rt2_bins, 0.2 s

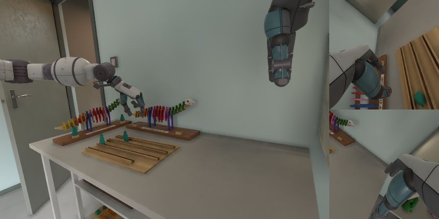R 518 -620 327, 0 0 -100, 100 0 0, 119, tips 21 -14 152, 30 130 154, 6 130 155. L 760 -19 168, 29 7 -96, -30 95 -2, 26, tips 21 -26 153, 22 -90 154, 8 -54 93. Base. Camera 90 -601 338, 84 51 -18, 51 -86 -6

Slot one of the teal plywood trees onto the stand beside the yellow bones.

0 128 128 128 128 128 128 0 128 128 128 128 128 128 128 128 128 112 147 109 130 122 100 199 128 128 128 128 128 128 128 128 128 128 128 128
